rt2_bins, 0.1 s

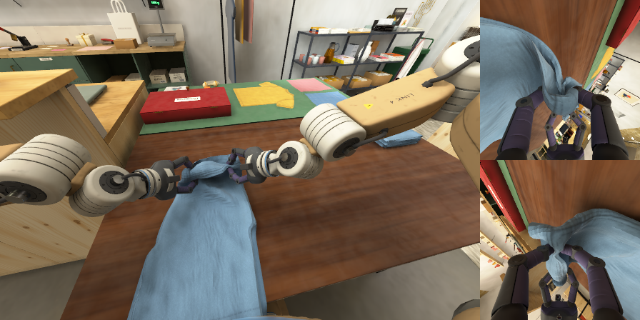R 454 -48 893, 61 50 -62, -71 0 -70, 2, tips 0 -13 144, 0 6 142. L 452 59 886, 61 -49 -62, 71 0 70, 0, tips 0 11 144, 0 -5 142. Base. Camera 117 -15 1248, 71 -13 -69, -18 -98 0

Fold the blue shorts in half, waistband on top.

0 129 128 128 128 128 128 255 128 128 128 128 128 128 129 128 128 128 128 128 255 128 128 128 128 128 128 126 128 128
